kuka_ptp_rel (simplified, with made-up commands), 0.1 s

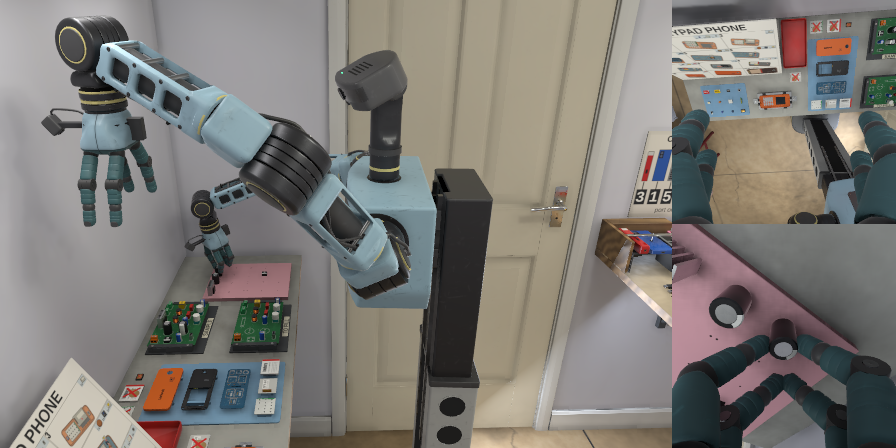R joints 78 47 -99 57 87 -80 60, 530 -421 33, -14 -13 -98, 67 -74 0, 17, tips 18 -17 131, 19 16 131, -19 5 131, -19 -6 131. L joints 154 33 -130 62 -47 115 -70, 455 296 534, 0 0 -100, 0 -100 0, 112, tips 19 66 131, 19 -66 131, -19 -66 131, -19 66 131. Torso joints 773. Base. Camera 103 998 813, 4 -91 -41, -100 -5 0

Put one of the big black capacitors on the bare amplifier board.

R: PTP_REL {A1 0.97, A2 0.74, A3 0.23, A4 1.24, A5 -0.09, A6 -1.10, A7 0.35}
R: GRIP(1.9)
